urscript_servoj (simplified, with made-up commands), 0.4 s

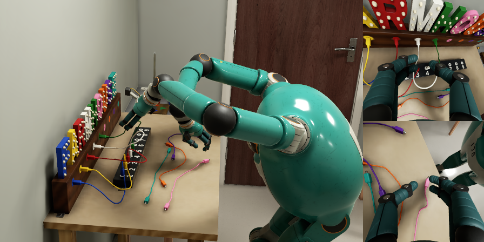R joints 136 23 -96 84 129 -104 -79, 366 7 927, -32 -47 -82, -93 34 17, 23, tips 0 -20 146, 12 19 147, -12 19 147. L joints 135 75 -90 105 -90 53 -31, 626 125 1061, 60 -34 -73, -20 -94 28, 22, tips 0 20 145, 12 -19 146, -12 -19 147. Torso joints 385. Base. Camera 308 1719 1744, 7 -92 -39, -100 -9 3
right: servoj([2.3765, 0.4012, -1.6703, 1.4705, 2.2517, -1.8172, -1.3733])
right: rq_move(209)
right: set_thumb([0.000, -0.020, 0.146])
right: set_index([0.012, 0.019, 0.147])
right: set_middle([-0.012, 0.019, 0.147])
left: servoj([2.3485, 1.3172, -1.5690, 1.8336, -1.5784, 0.9173, -0.5372])
left: rq_move(210)
left: set_thumb([0.000, 0.020, 0.145])
left: set_index([0.012, -0.019, 0.146])
left: set_middle([-0.012, -0.019, 0.147])
set_torso([0.385])
set_base([0.000, 0.000, 0.0000])

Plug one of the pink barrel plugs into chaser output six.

right: servoj([2.3019, 0.2815, -1.7433, 1.2872, 2.3220, -1.9201, -1.5050])
right: rq_move(210)
right: set_index([0.012, 0.020, 0.147])
left: servoj([2.4021, 1.4520, -1.5939, 1.9028, -1.4394, 1.0267, -0.6542])
left: rq_move(209)
left: set_thumb([0.000, 0.019, 0.145])
left: set_index([0.012, -0.020, 0.146])
left: set_middle([-0.012, -0.020, 0.147])
set_base([0.000, 0.000, 0.0001])
